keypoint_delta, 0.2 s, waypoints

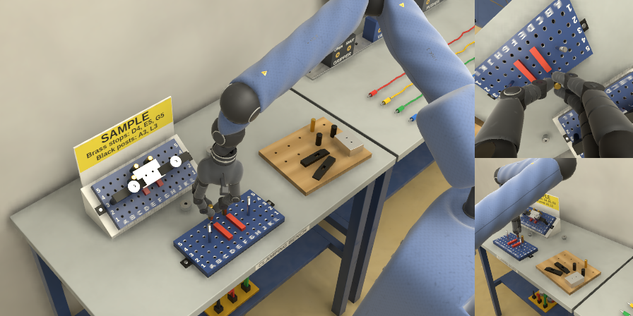R -52 1209 1070, -15 99 1, -99 -15 -7, 0, tips 0 -11 176, 15 6 177, -15 11 178. Base. Camera 2155, 1 70 72, 100 -1 0

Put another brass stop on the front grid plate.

R500504498502500505502500505t500504498i500498499m500496499 B500500500
